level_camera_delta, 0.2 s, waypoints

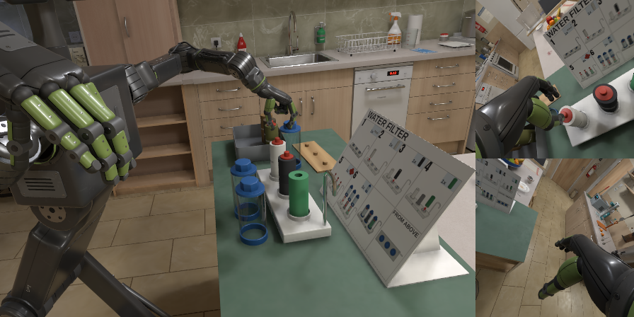R -179 133 310, 0 100 0, 98 0 -19, 96, tips 15 -12 123, 21 106 124, 4 106 125, -13 107 122, -28 104 102. L 103 374 1025, 1 100 -1, -99 1 -12, 37, tips 15 -21 124, 24 -73 126, 6 -72 125, -10 -41 65, -22 -40 59. Base. Camera 595, -4 42 91, 100 9 0

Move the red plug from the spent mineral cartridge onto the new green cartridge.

R500500500 L498500558500487501501t500500500i500500500m500499500r500500501l501500501 B500500500
